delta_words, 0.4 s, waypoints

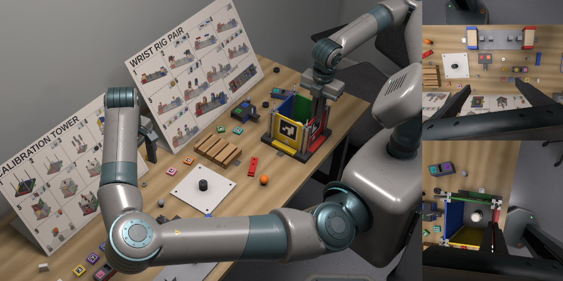R 316 1145 1217, 0 100 -1, 78 0 -62, 4. L -222 1017 871, 0 100 0, -51 0 -86, 128. Base. Camera 1275, -2 71 70, 100 3 0

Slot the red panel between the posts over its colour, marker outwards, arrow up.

R down 8 near 1 tipaway 0 close 4 L right 0 tipaway 0 B500500500
